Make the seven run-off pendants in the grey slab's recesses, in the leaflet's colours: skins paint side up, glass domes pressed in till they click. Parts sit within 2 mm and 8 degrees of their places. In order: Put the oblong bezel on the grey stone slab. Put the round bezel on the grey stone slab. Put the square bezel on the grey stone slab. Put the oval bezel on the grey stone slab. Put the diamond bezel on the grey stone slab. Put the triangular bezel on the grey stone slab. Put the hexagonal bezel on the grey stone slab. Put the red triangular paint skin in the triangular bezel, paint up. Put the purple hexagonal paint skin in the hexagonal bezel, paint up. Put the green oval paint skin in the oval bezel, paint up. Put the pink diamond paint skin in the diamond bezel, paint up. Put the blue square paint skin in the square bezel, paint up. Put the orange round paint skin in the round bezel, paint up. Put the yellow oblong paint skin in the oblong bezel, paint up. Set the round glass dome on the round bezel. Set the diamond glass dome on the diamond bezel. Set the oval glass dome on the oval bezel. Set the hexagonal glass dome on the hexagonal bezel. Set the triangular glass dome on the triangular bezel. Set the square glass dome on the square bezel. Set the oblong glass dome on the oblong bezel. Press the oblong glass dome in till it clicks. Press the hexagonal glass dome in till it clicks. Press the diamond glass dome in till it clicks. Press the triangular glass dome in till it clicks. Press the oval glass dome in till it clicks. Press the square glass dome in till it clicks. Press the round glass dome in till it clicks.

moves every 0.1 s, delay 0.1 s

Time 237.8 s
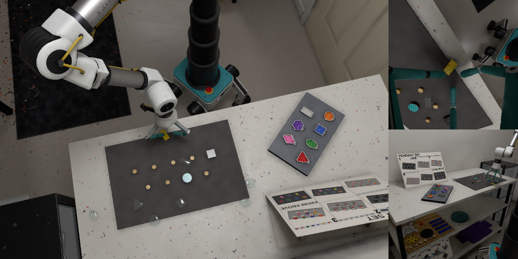C572 R468805346499600492579505561037t500475668i522512668m478512667e413661351

hold
hold
R500499501500501500500
R500499501
hold
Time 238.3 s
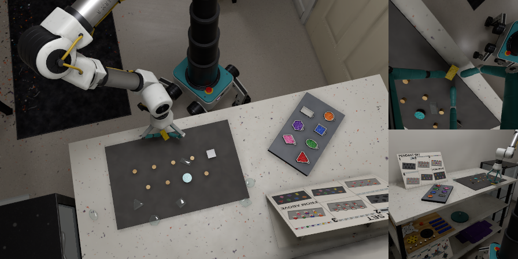C572 R466807346500600493584504555037t500475668i522512668m478512667e414659351

hold
R501506502500499500500
R501513502
R501516501
R501515500
R501512501
